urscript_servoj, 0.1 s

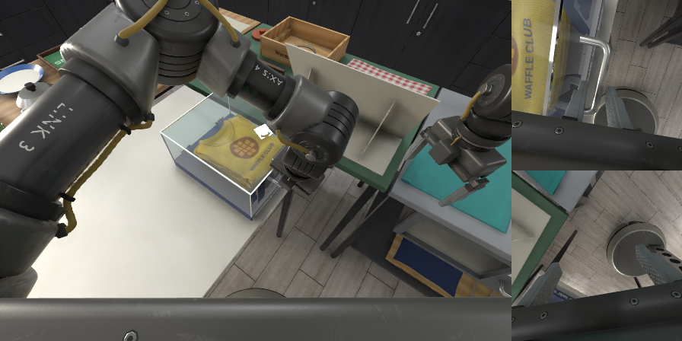R joints 125 57 -123 134 -75 11 59, 386 -364 201, 0 0 -100, -97 -25 0, 108. L joints 103 -21 -115 97 -69 -7 -12, 440 -88 100, 31 2 -95, -60 -77 -22, 27. Torso joints 735. Base. Head 0 56. Camera 121 -1 619, 56 0 -83, 0 -100 0
servoj([2.1761, 0.9942, -2.1418, 2.3401, -1.3129, 0.1954, 1.0266]) # right
rq_move(5) # right
servoj([1.8041, -0.3622, -2.0081, 1.7014, -1.1971, -0.1205, -0.2036]) # left
rq_move(193) # left
set_torso([0.735])
set_base([0.000, 0.000, 0.0000])
set_head([-0.0018, 0.9775])

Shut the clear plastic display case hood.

servoj([2.1767, 0.9944, -2.1416, 2.3414, -1.3131, 0.1955, 1.0278]) # right
servoj([1.8182, -0.3598, -1.9939, 1.7139, -1.2053, -0.1106, -0.1950]) # left
set_head([-0.0043, 0.9762])
